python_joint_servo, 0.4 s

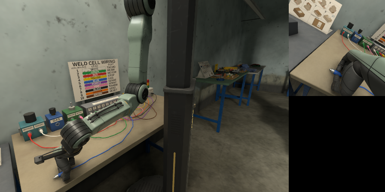R joints -81 3 86 -37 -93 109, 277 386 -3, 6 13 -99, 90 -44 0, 3, tips 22 39 129, 24 70 131, 8 52 90, -13 48 79. Torso joints 774. Base. Camera -198 664 458, 36 -88 -30, -93 -37 -3
arm.servo_j([-1.407, 0.053, 1.505, -0.652, -1.629, 1.897])
arm.gripper.move(0.003)
arm.move_thumb(0.022, 0.039, 0.129)
arm.move_index(0.024, 0.070, 0.131)
arm.move_middle(0.008, 0.052, 0.090)
arm.move_ring(-0.013, 0.048, 0.079)
torso.move(0.774)
base.move(0.000, 0.000, 0.000)

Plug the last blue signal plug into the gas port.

arm.servo_j([-1.407, 0.052, 1.502, -0.650, -1.628, 1.898])
arm.gripper.move(0.000)
arm.move_thumb(0.024, 0.053, 0.121)
arm.move_index(0.027, 0.057, 0.122)
arm.move_middle(0.008, 0.052, 0.086)
arm.move_ring(-0.013, 0.049, 0.076)
